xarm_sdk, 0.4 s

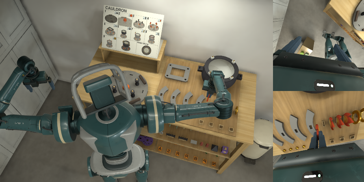R 298 -615 138, -1 0 -100, -42 -91 0, 5. L 299 363 403, 0 0 -100, 0 -100 0, 110. Base. Camera -483 -111 1469, 55 -3 -84, -10 -99 -4
right.set_servo_cartesian([298.4, -614.8, 138.0, 180.0, 0.4, -24.8])
right.set_gripper_position(40)
left.set_servo_cartesian([298.5, 363.4, 402.8, -180.0, 0.0, 0.1])
left.set_gripper_position(850)
base.move(0.0, 0.0, 0.0)

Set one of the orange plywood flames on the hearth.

right.set_servo_cartesian([354.8, -530.2, 147.6, 180.3, 0.6, -37.2])
right.set_gripper_position(0)
left.set_servo_cartesian([298.7, 363.6, 402.7, -180.0, 0.0, 0.1])
